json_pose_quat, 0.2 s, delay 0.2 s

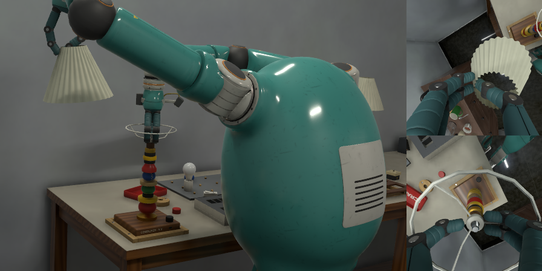R 370 148 252, 0 0 -100, -79 62 0, 29, tips 0 -24 130, 12 23 131, -12 22 130. L 391 424 502, 13 17 -98, -61 -76 -22, 0, tips 0 8 145, 12 -7 147, -12 -6 147. Base. Camera -885 1181 601, 70 -69 -19, -69 -72 7
{"right": {"position": [0.370, 0.148, 0.252], "rotation": [0.002, -0.437, 0.899, 0.001], "gripper": 0.029, "thumb": [0.000, -0.024, 0.130], "index": [0.012, 0.023, 0.131], "middle": [-0.012, 0.022, 0.130]}, "left": {"position": [0.391, 0.424, 0.502], "rotation": [0.103, -0.938, 0.329, -0.033], "gripper": 0.000, "thumb": [0.000, 0.008, 0.145], "index": [0.012, -0.007, 0.147], "middle": [-0.012, -0.006, 0.147]}, "base": [0.000, 0.000, 0.000]}

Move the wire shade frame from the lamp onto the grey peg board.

{"right": {"gripper": 0.019, "thumb": [0.000, -0.019, 0.130], "index": [0.012, 0.016, 0.131], "middle": [-0.012, 0.016, 0.130]}, "left": {"thumb": [0.000, 0.001, 0.142], "index": [0.012, -0.002, 0.145], "middle": [-0.012, -0.001, 0.144]}}
